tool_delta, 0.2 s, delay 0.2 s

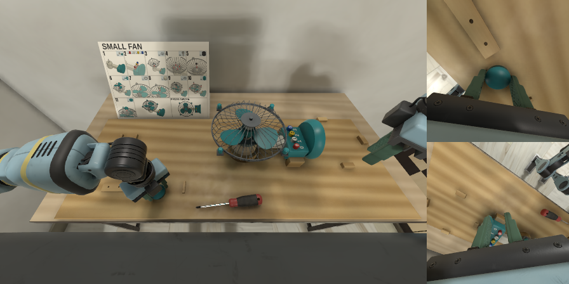R 351 287 172, 0 100 1, -71 1 -70, 26. L -181 489 155, 0 100 0, 70 1 71, 47. Base. Head 0 55. Camera 515, 0 82 58, 100 0 0

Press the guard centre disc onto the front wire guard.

R515485500 L500501488500500500490 B500500500
